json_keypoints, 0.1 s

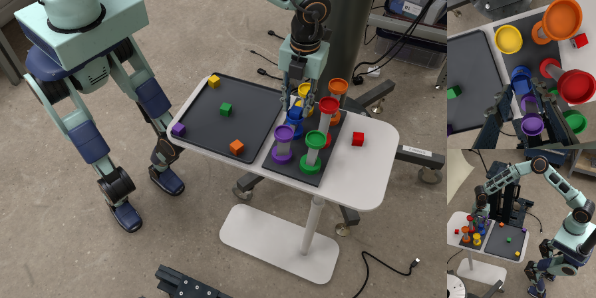R 563 247 821, 0 0 -100, 95 32 0, 39. Base. Camera 933 -329 1519, -46 40 -79, 71 70 -6
{"arm": {"points": [562.5, 247.4, 940.7, 534.6, 238.0, 820.7, 590.4, 256.9, 820.7]}, "base": [0.0, 0.0, 0.000]}

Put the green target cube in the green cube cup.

{"arm": {"points": [555.7, 245.8, 960.7, 527.8, 236.4, 840.7, 583.6, 255.3, 840.7]}, "base": [-0.1, -0.1, 0.000]}
